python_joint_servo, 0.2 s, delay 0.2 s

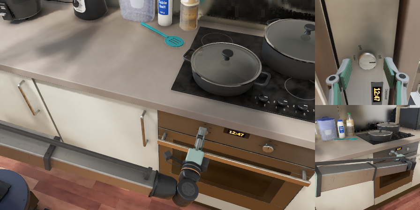R joints -11 75 257 290 92 -82 -16, 996 407 812, -3 100 0, 0 0 100, 56. Torso joints 590. Camera 1070 -181 1596, -26 63 -73, 93 37 -2
arm.servo_j([-0.186, 1.301, 0.257, 0.290, 1.613, -1.425, -0.273])
arm.gripper.move(0.056)
torso.move(0.590)

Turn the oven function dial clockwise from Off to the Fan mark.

arm.servo_j([-0.201, 1.301, 0.258, 0.291, 1.620, -1.412, -0.273])
arm.gripper.move(0.016)
